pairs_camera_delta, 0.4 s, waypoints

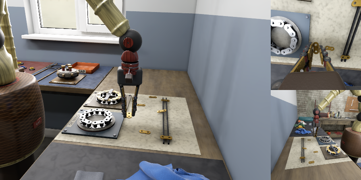R -25 85 818, -3 93 37, 100 2 4, 20. Base. Camera 1261, 4 -93 -37

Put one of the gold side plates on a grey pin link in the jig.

position x=-80 y=-9 z=+34 rotation rx=+0.3 ry=-4.0 rz=-1.0 grip=-20 | base forward=+0 left=+0 turn_left=+0.0
